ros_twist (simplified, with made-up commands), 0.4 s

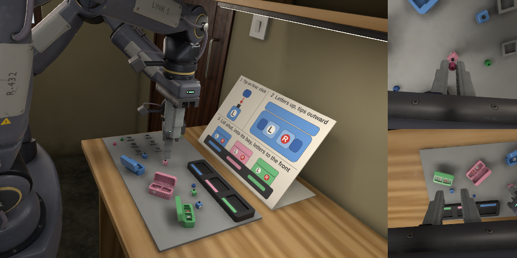R 401 -166 251, 0 0 -100, 0 100 0, 24. L 501 37 54, 0 0 -100, 38 93 0, 11. Base. Camera 131 -673 531, 49 76 -43, 87 -48 13

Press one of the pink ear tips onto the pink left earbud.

right_twist: {linear: {x: 0.000, y: 0.000, z: 0.000}, angular: {x: 0.00, y: 0.00, z: 0.00}}
right_gripper: {position: 0.024}
left_twist: {linear: {x: -0.004, y: 0.001, z: -0.030}, angular: {x: 0.00, y: 0.00, z: 0.00}}
left_gripper: {position: 0.005}
cmd_vel: {linear: {x: 0.000, y: 0.000}, angular: {z: 0.000}}
